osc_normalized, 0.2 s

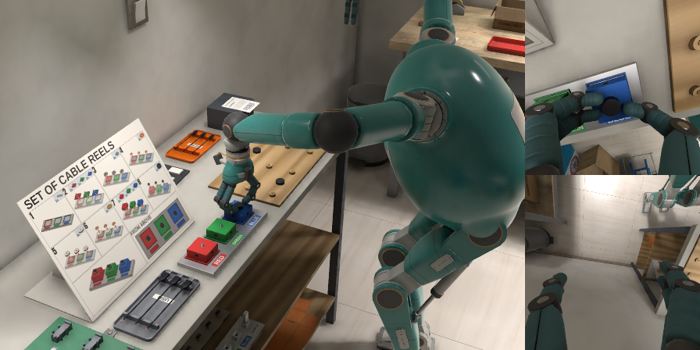R 334 -508 275, 0 0 -100, 0 100 0, 126, tips 0 -75 146, 12 74 147, -12 74 147. L 486 381 39, 0 0 -100, -53 -85 0, 26, tips 0 22 129, 12 -19 130, -12 -21 130. Base. Camera 58 1808 1058, 21 -82 -53, -97 -25 0

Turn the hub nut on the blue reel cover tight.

[0.000, 0.000, 0.000, 0.000, 0.000, 0.000, -1.00, 0.000, 0.000, 0.000, 0.000, 0.000, 0.000, 0.000, 0.000, 0.000, 0.005, 0.003, 0.006, 0.002, 0.000, 0.605, 0.59, 0.000, 0.000, 0.000, 0.000, 0.000, 0.000, 0.000, 0.000, 0.000, 0.000, 0.000, 0.000]
